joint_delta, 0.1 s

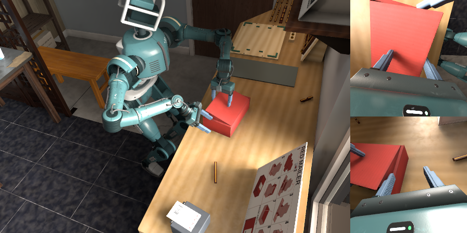R joints 93 60 -103 125 44 -49 62, 506 -170 93, 68 28 -67, 37 -93 -1, 76. L joints 90 13 -83 79 91 -89 -24, 497 -17 112, 2 -14 -99, -100 1 -2, 78. Torso joints 305. Base. Camera 955 -977 1145, -43 53 -73, 83 54 -10

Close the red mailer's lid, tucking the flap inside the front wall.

R497491494495497490497501 L480507493522497508515497 B500500500
